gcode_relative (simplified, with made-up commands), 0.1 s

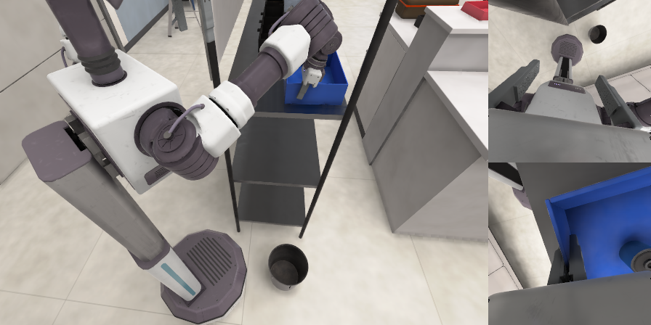R 617 -116 1196, -16 20 -97, 78 62 0, 3. L 308 34 1494, 0 0 -100, 0 -100 0, 104. Camera -52 -508 1718, 43 47 -77, 70 -71 -4

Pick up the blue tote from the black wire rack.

T1 G91 G1 X0.0 Y0.0 Z0.0 A0.0 B0.0 C0.0 S0.4
